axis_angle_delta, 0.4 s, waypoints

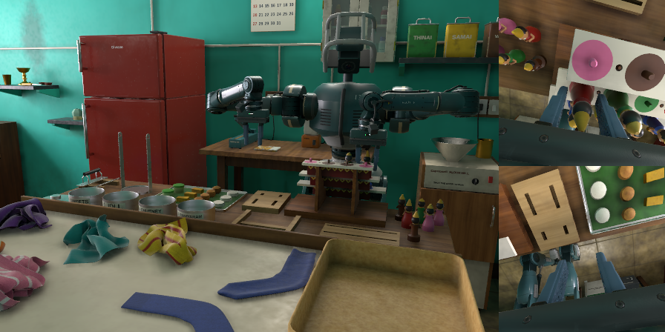R 344 -293 211, 0 0 -100, -1 -100 0, 42. L 421 125 169, 0 1 -100, 0 -100 -1, 42. Base. Camera 1822 228 475, -92 -33 -22, -34 94 1

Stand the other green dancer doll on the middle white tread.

right position: -0.1 0.0 0.0; rotation: 0.54 -0.37 0.75 0.7
left position: -0.3 0.9 8.0; rotation: -0.12 0.29 0.95 0.9
base: 0.0 0.0 0.0
